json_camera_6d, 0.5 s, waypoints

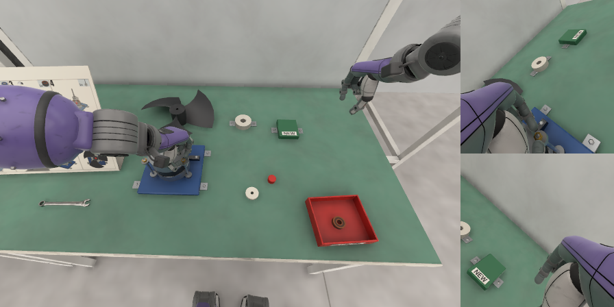R 304 -131 501, 0 57 82, -15 -81 57, 22, tips 15 21 124, 15 73 126, 7 43 74, -10 40 66. L -130 21 531, 2 63 77, -42 71 -57, 6, tips 17 -31 107, 18 -62 108, 7 -43 74, -10 -40 66. Base. Head 4 55. Camera 538, 0 -57 -82
{"right": {"position": [0.304, -0.131, 0.501], "rotation": [-0.988, 0.128, -0.086, -0.154, -0.810, 0.566], "gripper": 0.022, "thumb": [0.015, 0.021, 0.124], "index": [0.015, 0.073, 0.126], "middle": [0.007, 0.043, 0.074], "ring": [-0.010, 0.040, 0.066]}, "left": {"position": [-0.130, 0.021, 0.531], "rotation": [0.908, 0.312, -0.280, -0.418, 0.709, -0.568], "gripper": 0.006, "thumb": [0.017, -0.031, 0.107], "index": [0.018, -0.062, 0.108], "middle": [0.007, -0.043, 0.074], "ring": [-0.010, -0.040, 0.066]}, "base": [0.000, 0.000, 0.000], "head": [0.075, 0.961]}

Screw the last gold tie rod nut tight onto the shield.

{"right": {"position": [0.304, -0.132, 0.501], "rotation": [-0.988, 0.127, -0.086, -0.154, -0.810, 0.566], "gripper": 0.022, "thumb": [0.015, 0.021, 0.124], "index": [0.015, 0.072, 0.126], "middle": [0.007, 0.044, 0.073], "ring": [-0.010, 0.040, 0.066]}, "left": {"position": [-0.130, 0.022, 0.529], "rotation": [0.817, -0.501, 0.285, 0.572, 0.642, -0.511], "gripper": 0.007, "thumb": [0.017, -0.032, 0.107], "index": [0.018, -0.062, 0.108], "middle": [0.006, -0.044, 0.074], "ring": [-0.010, -0.040, 0.066]}, "base": [0.000, 0.000, 0.000], "head": [0.076, 0.961]}
